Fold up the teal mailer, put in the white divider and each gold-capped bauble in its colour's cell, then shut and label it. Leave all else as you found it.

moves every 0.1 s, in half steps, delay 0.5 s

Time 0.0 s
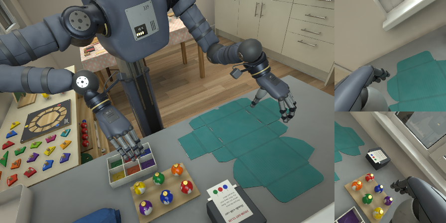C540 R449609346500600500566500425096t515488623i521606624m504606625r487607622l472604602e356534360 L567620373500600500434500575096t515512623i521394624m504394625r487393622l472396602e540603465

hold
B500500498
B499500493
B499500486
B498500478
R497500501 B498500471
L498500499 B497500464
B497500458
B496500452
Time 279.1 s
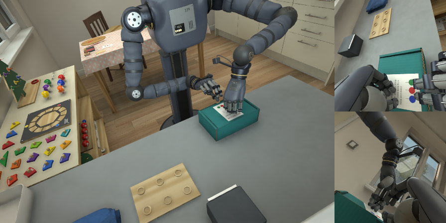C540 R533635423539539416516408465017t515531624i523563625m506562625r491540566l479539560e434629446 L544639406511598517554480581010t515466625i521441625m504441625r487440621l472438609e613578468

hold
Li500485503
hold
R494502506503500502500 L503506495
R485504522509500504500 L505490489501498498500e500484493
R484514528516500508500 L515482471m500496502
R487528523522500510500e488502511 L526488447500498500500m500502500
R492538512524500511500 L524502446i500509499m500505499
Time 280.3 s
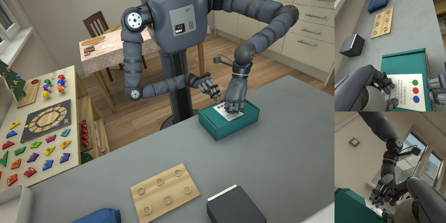C540 R531638426537547420520412457017t515531624i523563625m506562625r491540566l479539560e431630449 L546636402512598518553479582020t515466625i521427628m504435627r487440621l472438609e613576466

L494514530
L484512545
Rm501501501 L475514558i500499501
L467518567m502507499
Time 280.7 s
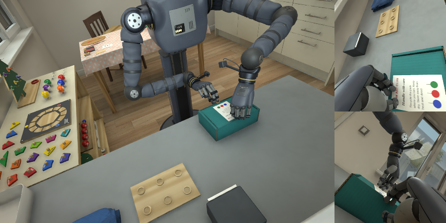C540 R530647428533561428526421445017t515531624i523563625m506562625r491540566l479539560e431630450 L548638395511598517553480582011t515466625i521440626m504440625r487440621l472438609e611577464

Rm501504502 L460522574i500499500m504513497
Rm501506503 L457526577m508521496
Ri501504501m501508504 L456528579m511526494e502512508
Ri501501501m501506503 L475514558m504516495
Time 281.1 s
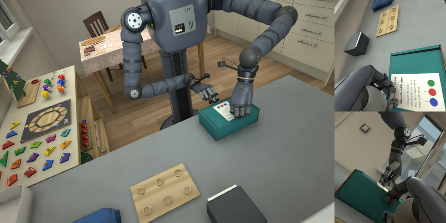C540 R530648427534561428525420445016t515531624i523562625m506561624r491540566l479539560e431630451 L548638399512598514552482583014t515466625i521442625m501433627r487440621l472438609e613577467

L479512556m500500499
Ri500501500m501506502 L491490538m499494502
Rt500500501m500502501 L504454515
Rm500501500 L507448504
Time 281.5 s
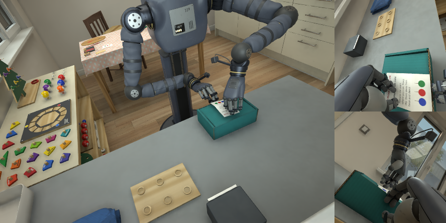C540 R530648428534560427525420445015t515531624i523562625m506560624r491540566l479539560e431630451 L541638410512598514552482584010t515466625i520442625m504440626r487440621l472438609e615578469

Rm499499500 L503472502
Ri500499500m499497499
Rm499497499
Rm500498499
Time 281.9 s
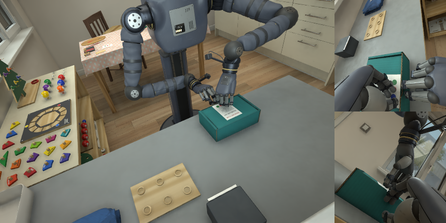C540 R531649426533561428526421445019t515531624i524563626m507566627r491540566l479539560e431630450 L539636419511598517553480582009t515466625i521441625m504443624r487440621l472438609e616577471

Rm500499499
hold
R499500504 L499498502
hold
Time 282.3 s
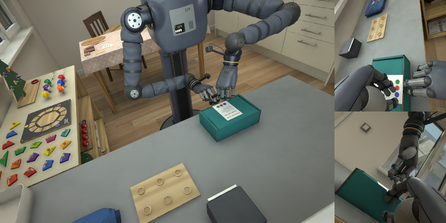C540 R531649426533561428526421444018t515531625i524563625m506565627r491540566l479539560e431630450 L539631419511598517553479582010t515466625i521441625m504441625r487440621l472438609e617575471

hold
hold
R481478492513494506500 L505504482
R462456484526486515500e444468462 L511508466500502500500
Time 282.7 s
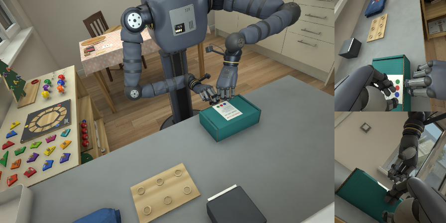C540 R531649426533561428526421444017t515531625i524562625m506563625r491540566l479539560e431630450 L539631419511598517553479582010t515466625i521441625m504441625r487440621l472438609e617575471

R456448473533480520500e434452444 L513508456
R461452462536478522500e441442434 L514510451500504500500
R472460452538474526500 L516510448
R482472444539472531500 L517510449500502500500
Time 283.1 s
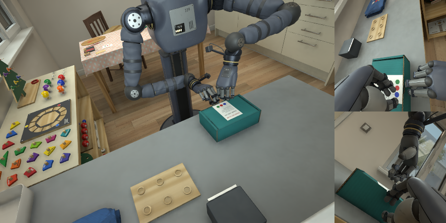C540 R530649427533562429526422444017t515531625i524562625m506563625r491540566l479539560e429629449 L539631419511598517553479582010t515466625i521441625m504441625r487440621l472438609e617575471

R487480441539472531500 L516512455500502500500
R490486443538474530500 L513516463500502500500
R499498451531480526500 L508520474
R507510461524484521500e514452454 L505520486e493502496
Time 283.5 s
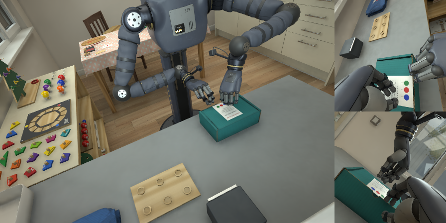C540 R522639421531582452546443432017t515531625i524562625m506563625r491540566l479539560e416617436 L542633410512598518555479581010t515466625i521441625m504441625r487440621l472438609e614575468

R506520477515490513500 L502522494
R502524489508496506500 L499520497
R500520500 L501514498
L505512496m500498501
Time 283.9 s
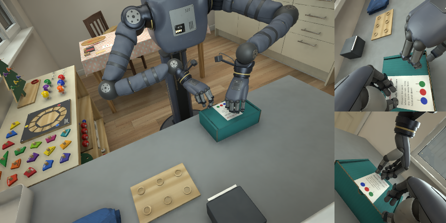C540 R519636409517596480569474432017t515531625i524562625m506563625r491540566l479539560e413601421 L545636400512598518556479580010t515466625i521441625m504441625r487440621l472438609e612577465

L507512493i500496502
R501510498t501499500 L509510490i500495502m500496502
L509510490i500493502
Rt502499500 L509510490i500492503m499495503
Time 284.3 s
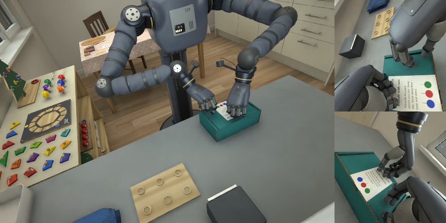C540 R519639406511599491575486435017t514531625i524562625m506563625r491540566l479539560e415598418 L545639399512598517556479580008t515466625i521444624m504443624r487440621l472438609e611577465

Li500491503m499494503
Rt502498500 Li500490503
L506504499i500489503m500493503
L506494499i501488503
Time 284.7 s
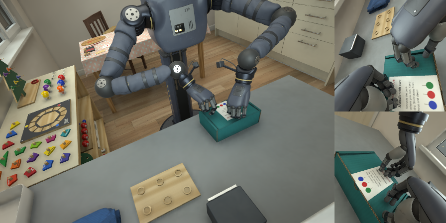C540 R519639406511599491575486435016t514532624i524562625m506563625r491540566l479539560e415598418 L546639397511598517556479580006t515466625i521446624m504443624r487440621l472438609e610577464

Rt503499501 L504486498i501489502m500494502
Rt503499501 L501482498m500498500
L500486500i500502500m500503499
L500494500500502500500i500507499m500504499
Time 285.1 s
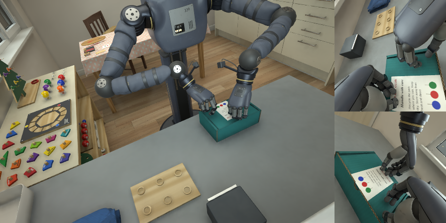C540 R519639406510599491575486435016t514531624i524562625m506563625r491540566l479539560e415598418 L546639397511598517556479580007t515466625i521445624m504443624r487440621l472438609e610577464

Lm500503499
L501500498500500500500
Li500502499
Rt502500501 L502502501
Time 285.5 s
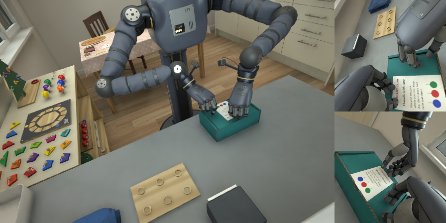C540 R519639405510599491575486435017t515530624i524562625m506563625r491540566l479539560e415598417 L547636396512598517556479580016t515466625i521433627m504437627r487440621l472438609e611576464

L506512506
L511522512
L509522518500498500500
L503518524
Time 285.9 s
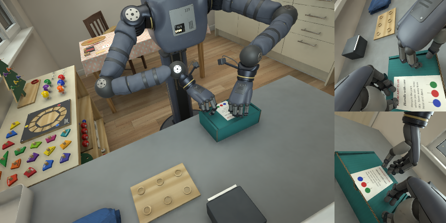C540 R519639405510599491575486435017t515530624i524562625m506563625r491540566l479539560e415598417 L547635396512598517556479580011t515466625i521440626m504440626r487440621l472438609e611576464

Rt503500500 L494512530
L489512538
L485510540i500497501
L484510542e509502511
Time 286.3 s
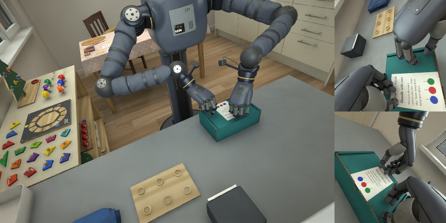C540 R519639406510599491575486435017t515531625i524562625m506563625r491540566l479539560e415598417 L548638399512598517556479580010t515466625i521441625m504441625r487440621l472438609e612577466

L482510541502500501500e508502510
L482508541i500496502m500498501
L484508542i500495502
L485508540m500498501
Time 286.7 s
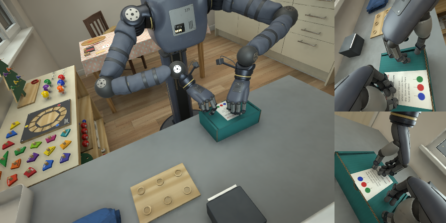C540 R519639406510599491575486435017t515531625i524562625m506563625r491540566l479539560e415598417 L546639405512598516555480581009t515466625i521443624m504442625r487440621l472438609e614578469

L484510538
L487510534
Rt503500500 L492510523i501496501
hold
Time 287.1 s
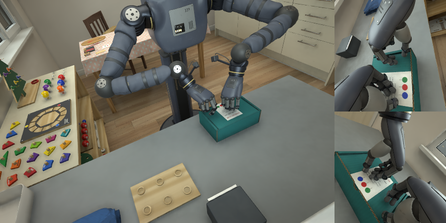C540 R519639406510599491575486435017t515531625i524562625m506563625r491540566l479539560e415598417 L542639414511598516556480581010t515466625i521442625m504441625r487440621l472438609e616578471

L501508503i501495501
hold
hold
R500488500t503491500i500509500m500508500 L502482501t500508500i501486501m500490501r500492500l500492500
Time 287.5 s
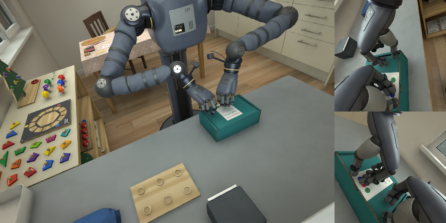C540 R519639406510599491575486435017t515531625i524562625m506563625r491540566l479539560e415598417 L539639420511598516555480581010t515466625i521442625m504440625r487440621l472438609e617580472

R497466501t503480499i500517500m500517500 L506456502500498500500t500516500i500475500m500485500r501489500l501487500
R486446493500504500500t499478499i500520500m500519500 L533434505494490501500t500523500i500475499m500476500r500477500l498479500
R468438486500508500500t498487500m500513500 L562428515489478502500i499487499m500484499l500483500e548458554
R451438476500512500500 L593436524482468505500i500497500e563464593
R437442467500514500500t499500501 L611450529479462505500i500502500e565472621
R428448461500516500500 L621458531478458507500l500499500e554472635
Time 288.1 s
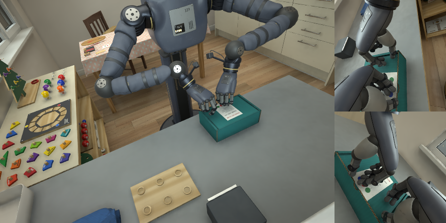C540 R519637405510599491575487435027t517526625i524568625m506568625r491540566l479539560e415597417 L539637420511598517555480581022t515470625i522432626m504434626r487436621l472433609e617578472

R425452457500518500500 L620458530478456507500
R428458461500518500500 L612460530479458505500
R434462465500514500500 L603464526481464504500
R450472471500512500500 L580474520485472504500
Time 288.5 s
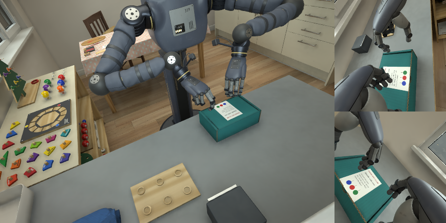C540 R511625401510599491570486430060t516509624i524584625m506584625r491540566l479539560e407588416 L554623423506599508540490591060t515490625i521414625m504416625r487416621l472414609e629571491

R464480478499508502500 L554482512491480503500
R482490488499504502500 L528492505494490501500
R493498496500502500500
hold
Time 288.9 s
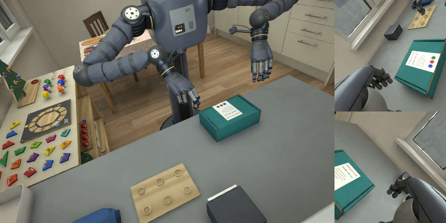C540 R496615393509599489561486422060t515509625i524584625m506584625r491540566l479539560e394578422 L579614429501600493511507599060t515491625i521416625m504415625r487415621l472413609e636564519

hold
hold
hold
hold
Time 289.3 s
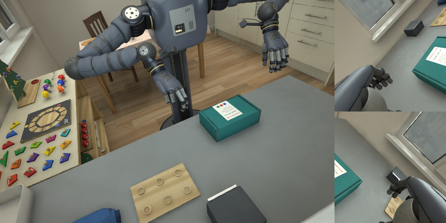C540 R489611389508599488557486419060t515509625i524584625m506584625r491540566l479539560e391575424 L589611431500599486498514599060t515491625i521416625m504415625r487415621l472413609e636562527

hold
hold
hold
hold
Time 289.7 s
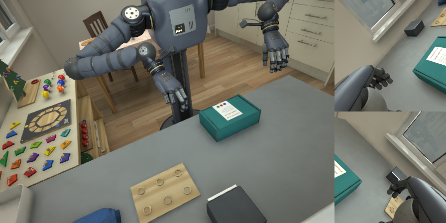C540 R489611389508599489557486419060t515509625i524584625m506584625r491540566l479539560e391575424 L589611431500599487498513599060t515491625i521416625m504415625r487415621l472413609e636562527

hold
hold
hold
hold
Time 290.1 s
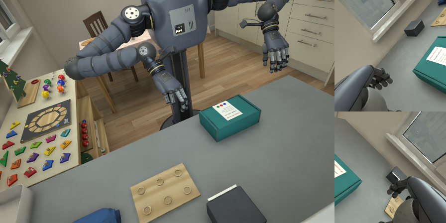C540 R489611389508599489557486419060t515509625i524584625m506584625r491540566l479539560e391575424 L589611431501599487498513599060t515491625i521416625m504415625r487415621l472413609e636562527

done
